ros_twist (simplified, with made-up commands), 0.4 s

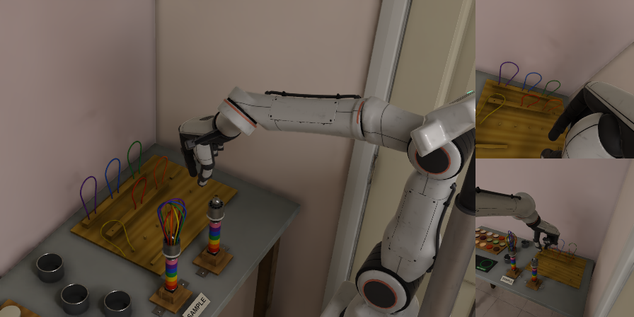R 561 -48 229, -1 0 -100, 89 -46 -1, 5, tips 21 47 176, 22 85 178, 9 62 106, -14 57 93, -31 56 84. Base. Camera -148 1135 1395, 36 -69 -63, -86 -50 6

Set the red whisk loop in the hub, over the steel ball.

twist: {linear: {x: 0.200, y: -0.047, z: -0.091}, angular: {x: -0.01, y: 0.02, z: 0.60}}
gripper: {position: 0.001}
thumb: {thumb_x: 0.001, thumb_y: 0.005, thumb_z: -0.003}
index: {index_x: 0.001, index_y: -0.008, index_z: -0.003}
middle: {middle_x: -0.001, middle_y: 0.000, middle_z: -0.003}
ring: {ring_x: 0.000, ring_y: 0.000, ring_z: 0.000}
little: {little_x: 0.000, little_y: 0.000, little_z: 0.000}
cmd_vel: {linear: {x: 0.000, y: 0.000}, angular: {z: 0.000}}
